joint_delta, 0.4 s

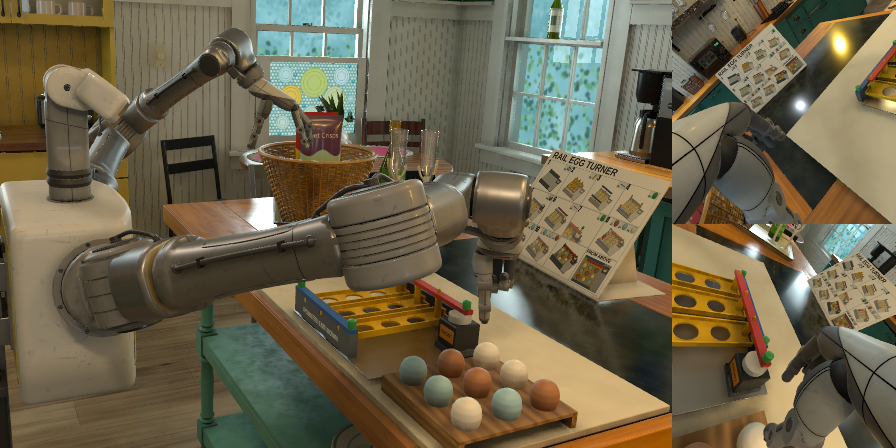R joints 102 80 -92 109 110 -47 -1, 654 -267 128, 1 0 -100, 68 73 0, 34, tips 13 16 134, 16 86 136, 7 47 80, -11 43 72. L joints 68 88 -22 117 100 -90 31, 543 360 296, 0 0 -100, -94 34 0, 104, tips 9 10 133, 25 -112 135, 6 -113 135, -11 -113 131. Torso joints 570. Base. Camera -71 -1136 561, 44 86 -27, 89 -45 4

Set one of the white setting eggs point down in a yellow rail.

R435487572388691384135499t500501500i500497500m500500501r500501500 L501500500499500499500500
